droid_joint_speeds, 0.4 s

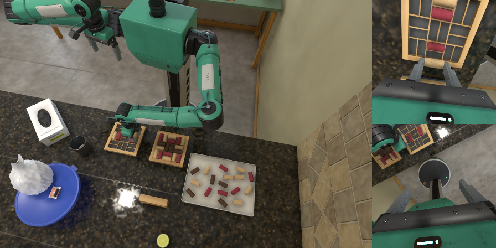R joints 122 34 -75 119 -50 103 -80, 356 -101 435, 0 0 -100, -10 -99 0, 110. L joints 92 23 -103 105 88 -77 1, 524 33 79, 1 -1 -100, -99 -15 -1, 44. Torso joints 712. Base. Camera 886 453 1049, -47 -17 -87, -36 93 0

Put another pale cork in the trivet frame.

[0.00, 0.00, 0.00, 0.00, 0.00, 0.00, 0.00, 0.00, -0.04, -0.03, -0.02, -0.02, -0.04, 0.02, 0.02, 0.64, 0.000, 0.000, 0.000, 0.000]
